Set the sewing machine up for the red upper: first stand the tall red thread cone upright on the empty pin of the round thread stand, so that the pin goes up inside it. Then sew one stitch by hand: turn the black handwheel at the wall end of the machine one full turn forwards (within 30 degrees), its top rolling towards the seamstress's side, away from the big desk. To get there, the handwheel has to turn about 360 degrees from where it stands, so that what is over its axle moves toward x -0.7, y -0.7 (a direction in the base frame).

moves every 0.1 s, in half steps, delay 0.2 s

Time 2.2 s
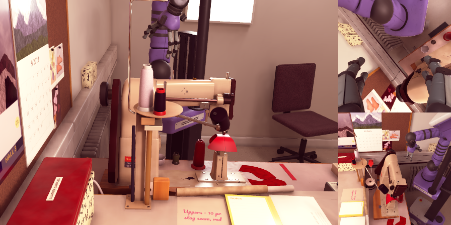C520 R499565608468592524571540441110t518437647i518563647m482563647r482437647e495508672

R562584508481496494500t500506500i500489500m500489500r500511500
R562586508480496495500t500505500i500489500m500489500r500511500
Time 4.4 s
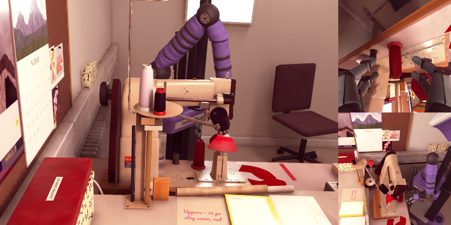C520 R551656599466570438588499452074t518455646i518545646m482545646r482455646e548533630

R498510499486496508500
R498506499493498505500
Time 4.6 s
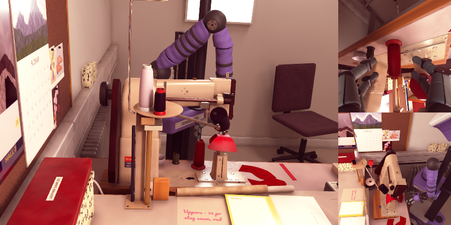C520 R550658599465564431589499454074t518455646i518545646m482545646r482455646e554538631

hold
hold
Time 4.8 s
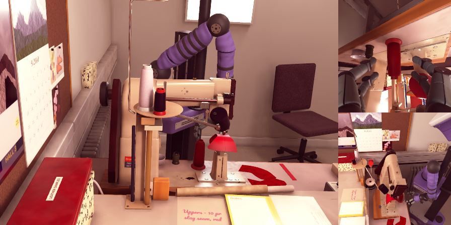C520 R550659599464561429589500455074t518455646i518545646m482545646r482455646e557540631

hold
R492508482494500503500
R481516464487500506500t500503500i500497500m500497500r500503500
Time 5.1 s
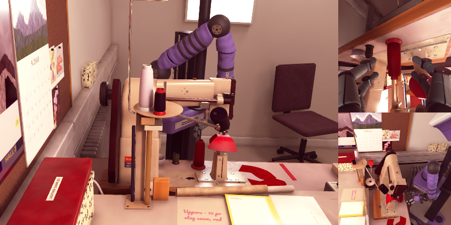C520 R550658598464560429589500455074t518455646i518545646m482545646r482455646e557540631

R476522454483500509500t500504500i500495500m500495500r500505500
R472524452482500511500t500510500i500486499m500486499r500514499
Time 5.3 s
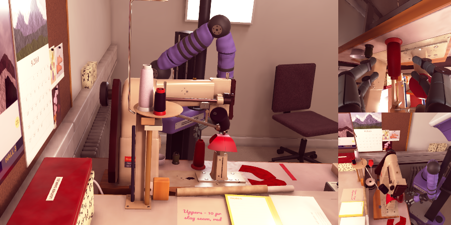C520 R549660596463557427589500455074t518455646i518545646m482545646r482455646e559544629

R475522458484502507500t500504500i500496500m500496500r500504500
R482516467488502505500t500506500i500495500m500495500r500505500
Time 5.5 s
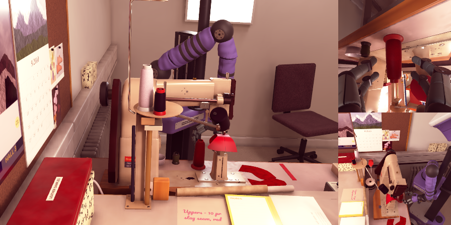C520 R545663589460549423589500455064t518459646i518539646m482539646r482461646e563549627

R489508482494500503500t500509501i500493501m500493501r500507501
R496502495t500512500i500488500m500488500r500512500
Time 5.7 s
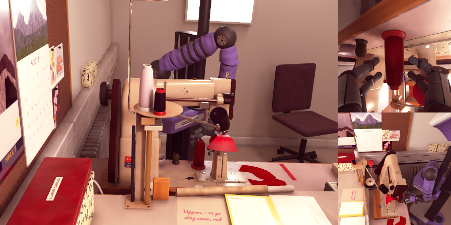C520 R544664586459546421589500454058t518462646i518536646m482536646r482464646e565554625

Rt500512500i500488500m500488500r500512500
Rt500512500i500488500m500488500r500512500
